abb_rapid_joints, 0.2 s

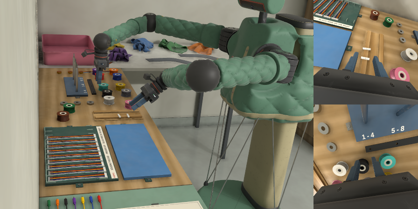R joints 92 53 -95 103 -93 83 -131, 793 -288 862, 6 1 -100, 3 -100 -1, 35. L joints 98 33 -114 132 32 -85 110, 674 33 849, 77 0 -64, 0 -100 0, 44. Torso joints 555. Base. Camera 1077 1687 1545, -28 -89 -37, -96 26 9
T_ROB_R: MoveAbsJ [91.9,52.6,-95.4,103.5,-92.5,83.3,-130.9], vmax, fine, tool0;
T_ROB_R: g_MoveTo 34.9;
T_ROB_L: MoveAbsJ [97.8,32.6,-113.7,131.5,31.7,-84.8,110.2], vmax, fine, tool0;
T_ROB_L: g_MoveTo 43.7;
Set_torso [555.3];
Set_base [0.0,0.0,0.0];

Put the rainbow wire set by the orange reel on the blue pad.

T_ROB_R: MoveAbsJ [92.1,58.4,-95.4,104.4,-92.0,83.8,-136.3], vmax, fine, tool0;
T_ROB_R: g_MoveTo 37.9;
T_ROB_L: MoveAbsJ [97.6,32.1,-113.5,131.4,31.8,-85.1,110.4], vmax, fine, tool0;
Set_torso [553.9];
